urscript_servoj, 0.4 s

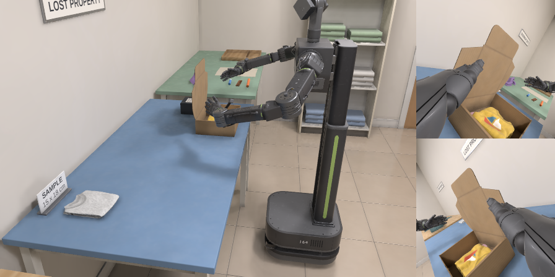R joints 41 69 -57 80 165 -65 -34, 473 -280 210, -34 89 -31, 89 41 18, 25, tips 47 87 62, 22 120 81, 4 129 86, -15 122 82, -33 101 74. L joints 38 69 -54 84 164 -61 -33, 471 263 210, -33 -89 -32, -90 40 -19, 24, tips 47 -87 62, 23 -120 82, 4 -128 86, -15 -122 82, -33 -103 71. Torso joints 755. Base. Camera 227 1909 821, 17 -89 -42, -98 -19 -1
servoj([0.7168, 1.2056, -0.9978, 1.3950, 2.8794, -1.1412, -0.5967]) # right
rq_move(177) # right
set_thumb([0.047, 0.087, 0.062]) # right
set_index([0.022, 0.120, 0.081]) # right
set_middle([0.004, 0.129, 0.086]) # right
set_ring([-0.015, 0.122, 0.082]) # right
set_little([-0.033, 0.101, 0.074]) # right
servoj([0.6549, 1.2051, -0.9354, 1.4673, 2.8568, -1.0704, -0.5831]) # left
rq_move(178) # left
set_thumb([0.047, -0.087, 0.062]) # left
set_index([0.023, -0.120, 0.082]) # left
set_middle([0.004, -0.128, 0.086]) # left
set_ring([-0.015, -0.122, 0.082]) # left
set_little([-0.033, -0.103, 0.071]) # left
set_torso([0.755])
set_base([0.000, 0.000, 0.0000])

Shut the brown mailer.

servoj([0.7201, 1.0722, -0.9238, 1.2885, 2.8854, -1.1281, -0.3390]) # right
set_thumb([0.048, 0.087, 0.063]) # right
set_index([0.022, 0.120, 0.082]) # right
set_middle([0.004, 0.128, 0.086]) # right
set_ring([-0.015, 0.122, 0.081]) # right
set_little([-0.034, 0.103, 0.072]) # right
servoj([0.6725, 1.0805, -0.8623, 1.2893, 2.8678, -1.1370, -0.3309]) # left
rq_move(177) # left
set_index([0.023, -0.120, 0.081]) # left
set_ring([-0.015, -0.121, 0.081]) # left
set_little([-0.034, -0.103, 0.071]) # left
set_base([0.000, 0.000, 0.0001])
